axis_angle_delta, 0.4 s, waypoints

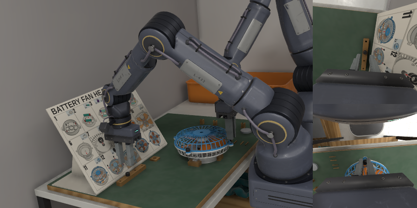R 290 -33 112, 0 0 -100, -2 100 0, 11. L 548 205 83, 0 0 -100, 100 2 0, 27. Base. Camera -223 1109 590, 55 -79 -27, -83 -54 -11

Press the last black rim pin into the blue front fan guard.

right position: 0.1 0.2 0.0; gripper: 0.0
left position: 0.0 0.1 0.0; rotation: -0.15 -0.98 -0.10 0.2
base: 0.0 0.0 0.0
